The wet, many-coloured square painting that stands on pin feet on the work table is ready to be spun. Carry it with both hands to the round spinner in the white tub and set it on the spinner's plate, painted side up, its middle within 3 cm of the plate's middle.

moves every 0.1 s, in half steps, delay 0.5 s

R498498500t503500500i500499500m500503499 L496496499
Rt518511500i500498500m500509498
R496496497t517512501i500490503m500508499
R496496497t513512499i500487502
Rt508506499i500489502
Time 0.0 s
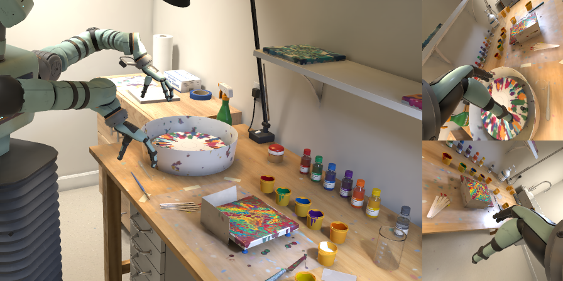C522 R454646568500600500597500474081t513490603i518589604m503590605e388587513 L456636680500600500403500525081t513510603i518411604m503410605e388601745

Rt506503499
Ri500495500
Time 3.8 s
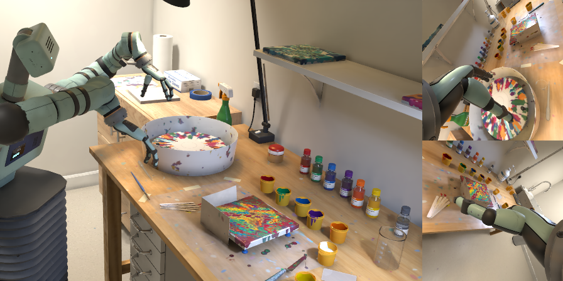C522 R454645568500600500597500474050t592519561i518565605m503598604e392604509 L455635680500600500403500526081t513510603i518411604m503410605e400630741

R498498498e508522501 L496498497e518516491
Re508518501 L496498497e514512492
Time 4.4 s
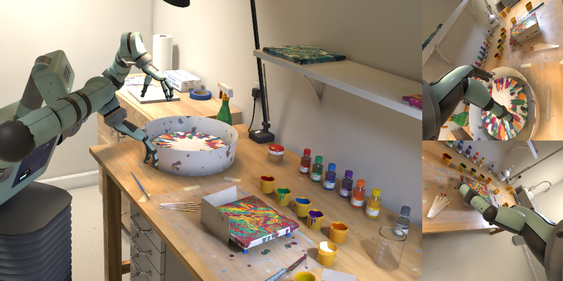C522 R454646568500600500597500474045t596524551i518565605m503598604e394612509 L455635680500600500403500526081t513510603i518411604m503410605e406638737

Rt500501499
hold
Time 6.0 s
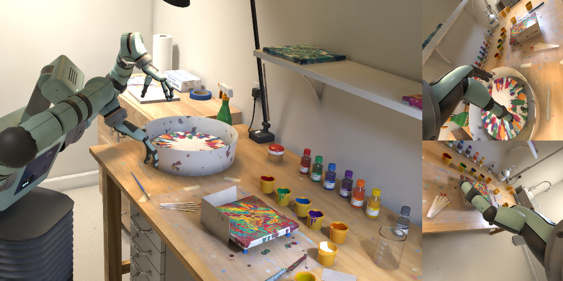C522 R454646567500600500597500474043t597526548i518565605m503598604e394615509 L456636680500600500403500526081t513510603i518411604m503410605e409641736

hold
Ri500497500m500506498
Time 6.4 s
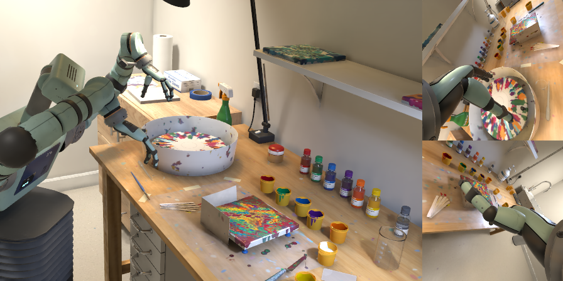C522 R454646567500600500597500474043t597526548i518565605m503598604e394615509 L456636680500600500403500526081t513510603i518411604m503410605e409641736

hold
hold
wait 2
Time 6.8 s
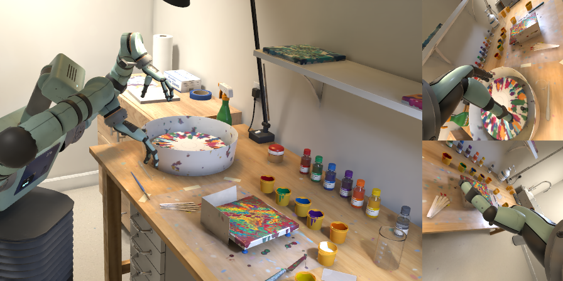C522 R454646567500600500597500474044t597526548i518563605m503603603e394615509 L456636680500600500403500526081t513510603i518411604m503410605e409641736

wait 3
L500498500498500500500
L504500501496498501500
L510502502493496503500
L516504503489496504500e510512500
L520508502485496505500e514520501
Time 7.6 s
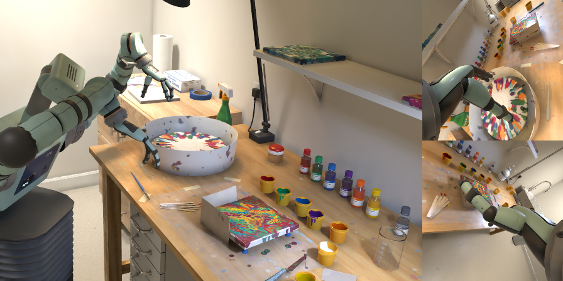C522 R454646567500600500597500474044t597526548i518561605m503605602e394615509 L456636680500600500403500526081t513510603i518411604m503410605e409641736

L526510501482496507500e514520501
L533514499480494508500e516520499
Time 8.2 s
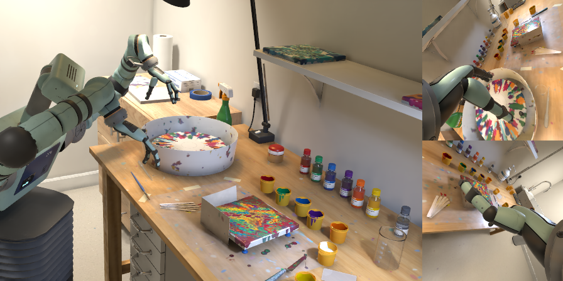C522 R454646567500600500597500474044t597526548i518561605m503605602e394615509 L461638680495599487402497522081t513510603i518411604m503410605e411645736

L554522464478498508500e545522481
L556522455480498508500e552518476
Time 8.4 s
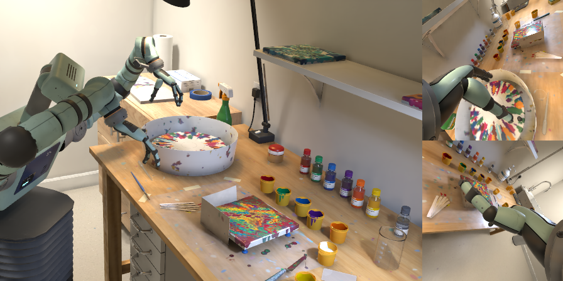C522 R454646568500600500597500474045t597526548i518561605m503605602e394615509 L466640679491597479402495520081t513510603i518411604m503410605e413647736

L558520445484500507500e553512470
L558516436487502505500e552502466
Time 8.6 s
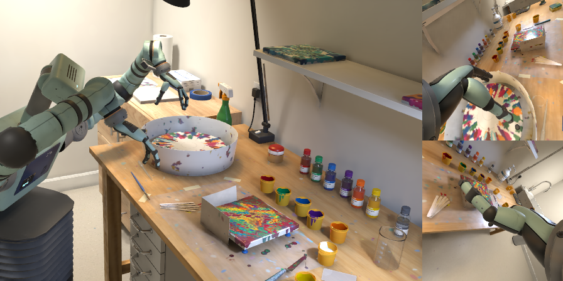C522 R454646567500600500597500474044t597526548i518561605m503605602e394615509 L472643677487595471402493519081t513510603i518411604m503410605e417649735

L555512432489502502500e551490462
L551506429494500501500e550484457
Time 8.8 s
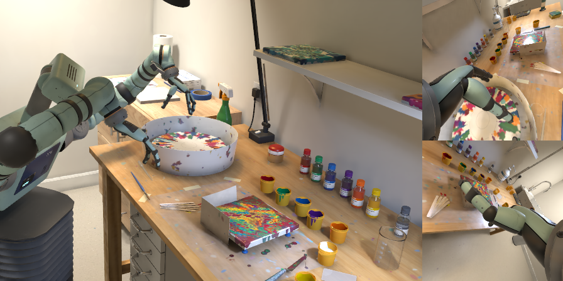C522 R454646567500600500597500474044t597526548i518561605m503605602e394615509 L478645673483591463402490520081t513510603i518411604m503410605e421651733

L547506430498500498500e546478456
L543502431503500496500e542472454
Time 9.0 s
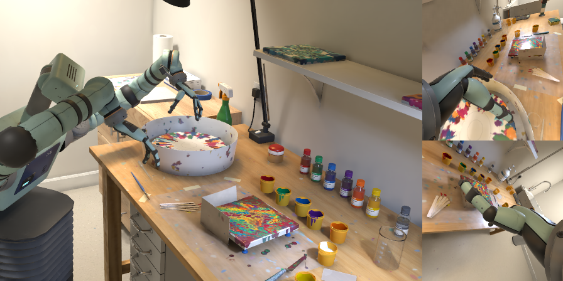C522 R454646568500600500597500474045t597526548i518561605m503605602e394615509 L483647668480589459403488520081t513510603i518411604m503410605e424652731

L539496439506498493500e533464458
L536490446506496489500e525458460
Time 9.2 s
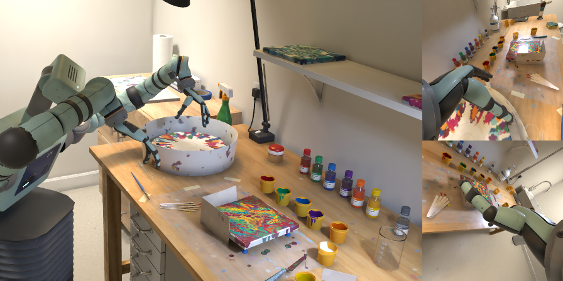C522 R454646567500600500597500474044t597526548i518561605m503605602e394615509 L491650659477586455403486522081t513510603i518411604m503410605e431650725

Re502498502 L531488457508496489500e518460461
L525484466511496488500e512456464
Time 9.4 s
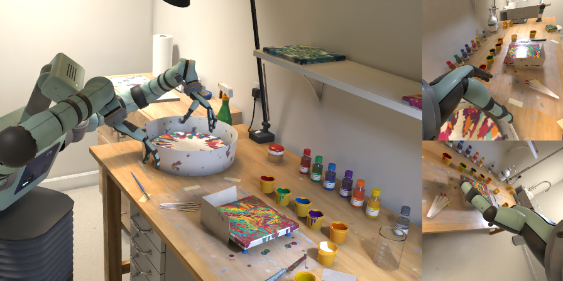C522 R454646568500600500597500474045t597526548i518561605m503605602e394615509 L496651651476586455404485522081t513510603i518411604m503410605e436648720

L524484474511494488500e511462466
L524478481509494488500e506464471
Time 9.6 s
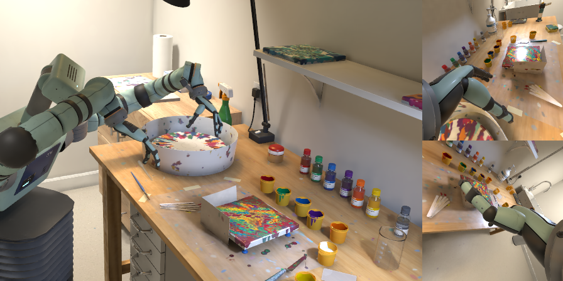C522 R454646567500600500597500474044t597526548i518561605m503605602e394615509 L501651644478587457403486522081t513510603i518411604m503410605e440643715

L519480488509496488500e503470476
L513480495506496489500e500474482
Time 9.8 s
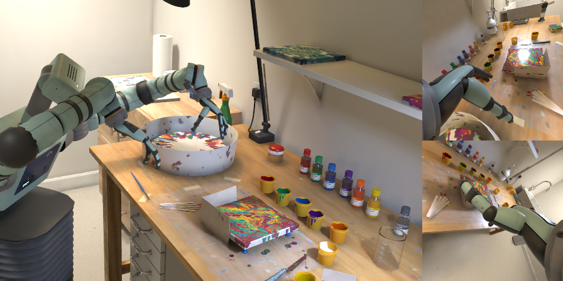C522 R454646567500600500597500474044t597526548i518561605m503605602e394614509 L504650639482589459403489520081t513510603i518411604m503410605e441638711

L509484496506496491500e501482484
L507486497e500488488
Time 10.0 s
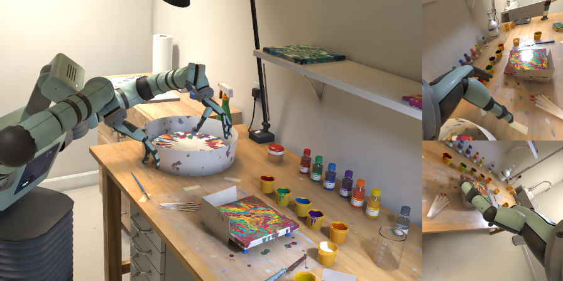C522 R454646567500600500597500474045t597526548i518561605m503605602e394615509 L507649636486592463402493518081t513510603i518411604m503410605e442634708

L502492498501498496500
hold
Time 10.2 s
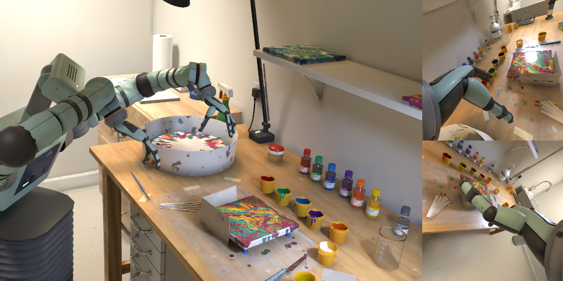C522 R454646567500600500597500474044t597526548i518561605m503605602e394615509 L510647635491593465401496516081t513510603i518411604m503410605e442630705

hold
hold
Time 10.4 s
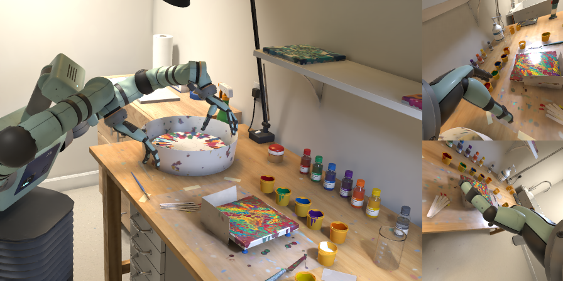C522 R454646567500600500597500474045t597526548i518561605m503605602e394615509 L511646635493594467401499515081t513510603i518411604m503410605e441628705

hold
hold
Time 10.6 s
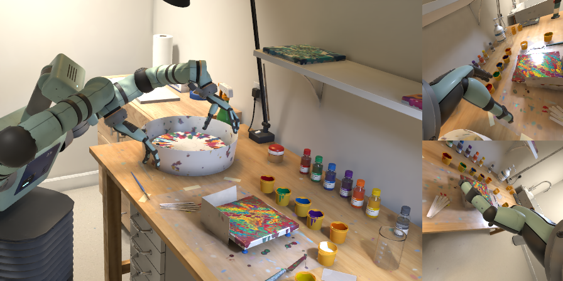C522 R454646567500600500597500474044t597526548i518561605m503605602e394615509 L512645634496594467401501514081t513510603i518411604m503410605e441626704

L494494499
hold
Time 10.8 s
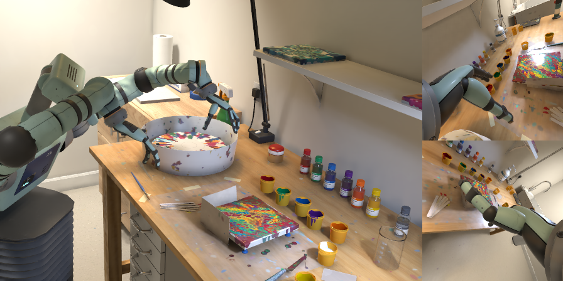C522 R454646567500600500597500474045t597526548i518561605m503605602e394615509 L512645634496594467401501514081t513510603i518411604m503410605e441627704

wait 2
R514500491504500499500 L509502496t500497501i500503501m500504500
R533504480507498495500t500500499 L520510492t500491501i500509501m500509500
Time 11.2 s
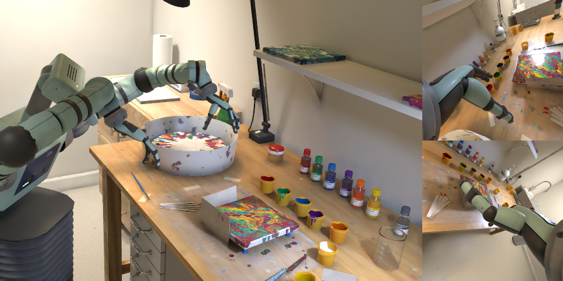C522 R454646567500600500597500474044t597526548i518561605m503605602e394615509 L512645634496594467401501514081t513510603i518411604m503410605e441627704

R549510469511496494500 L531518486498498502500t500488501i500511501m500512500
R561512464514496493500t500499499 L538522483496498501500t500488500i500512500m500512500
R570514459516496491500 L543526480496498499500t500489500i500510500m500512500
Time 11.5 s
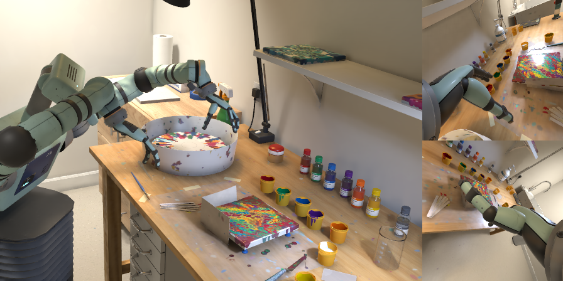C522 R454646567500600500597500474045t597526548i518561605m503605602e394615509 L512645634496594467401501514081t513510603i518411604m503410605e441626704

R576516459519496490500t500499499 L545528481494498499500t500498500i500501500m500501500
R580518457519496490500 L545530479494498499500t500494500i500504500m500503500
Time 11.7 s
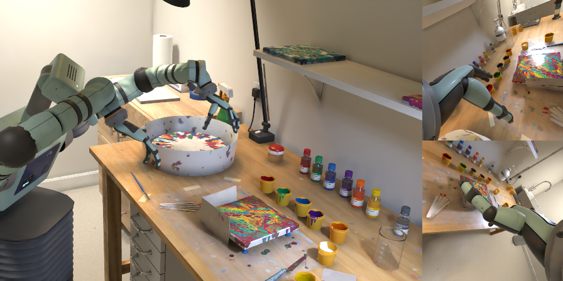C522 R456646566500600502597500475044t597526548i518561605m503605602e394617508 L514645634496594467401501514081t513509604i518413605m503413605e442627702

R580522457519496490500 L545532479494498499500t500497500m500503500
R580524461519496490500 L543534478494498499500t500496500i500502500m500502500
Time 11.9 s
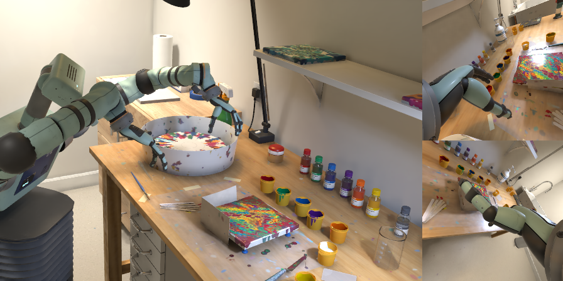C522 R463648562502600506597499476044t597526547i518561605m503605602e395621505 L518648632495594466401500513066t513500605i518421606m503421605e445629699

R580526461519496490500 L542534476494498499500t500499500i500501500m500502500
R579530463519496490500 L540536476494498499500t500497500i500502500
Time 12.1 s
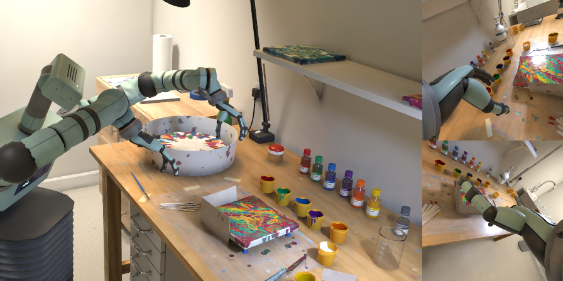C522 R471650558505599513597498478045t597525547i518561605m503605602e396626503 L523651630495593465401500513054t513494605i518428606m504428605e447631695

R579534465519496490500t500500499 L538540475496498499500t500495500i500504500m500502500
R576540469519494490500 L532542476496496499500t500501500i500501500m500501500
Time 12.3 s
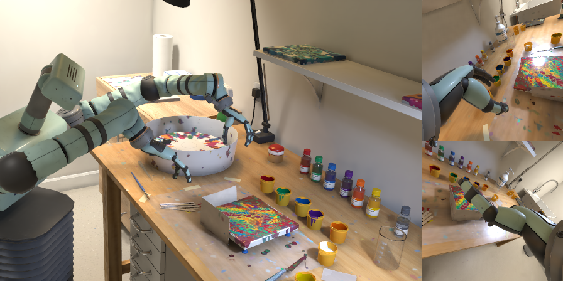C522 R480652553508598520598496479045t597525546i518561605m503605602e398631502 L528655627495593463401500512052t513493605i518428606m504427605e450633691

R573546472517496487500 L523544476494496499500t500502500i500499500
R562550478517498489500t500501500 L513542478
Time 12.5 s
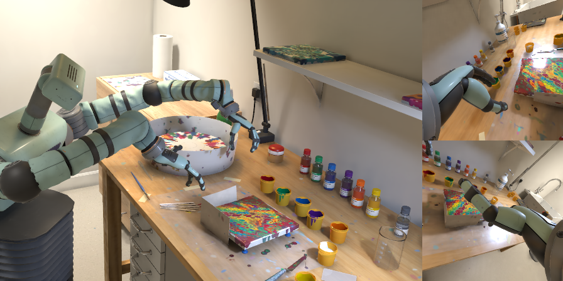C522 R489655549511596527598494480046t597525546i518561605m503605602e401635502 L533659624495592461401500512049t513491605i518429606m504429605e453636686

R546554483514496491500t500500499 L504536480498500500500
R526554491512498492500 L498532481498500500500
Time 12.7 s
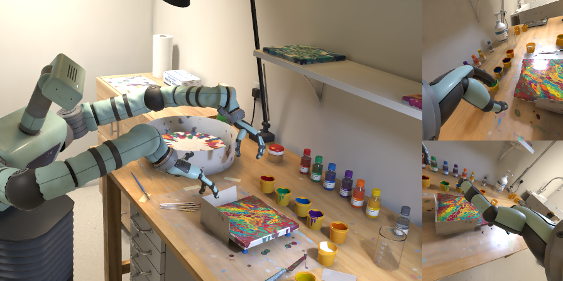C522 R498659544514593533598492482046t597525546i518561605m503605602e404641503 L538664622495591459401500511047t513490605i518431606m504430605e455639680

R512550500509500494500 L493530482e503514484
R504546509t500501500 L491530484
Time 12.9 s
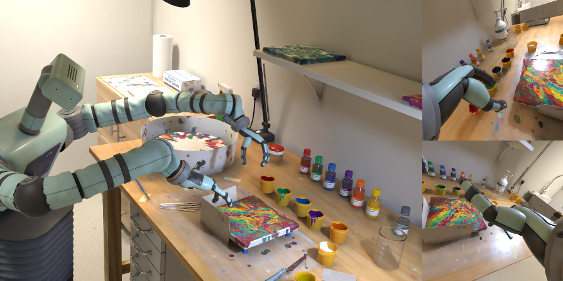C522 R507664541516590540598490483046t597525545i518561605m503605602e408646505 L542669618495590457401499510045t513489605i518432606m504431605e456643676

R501544515503498496500t500501500 L493528484
R501536515 L493524486
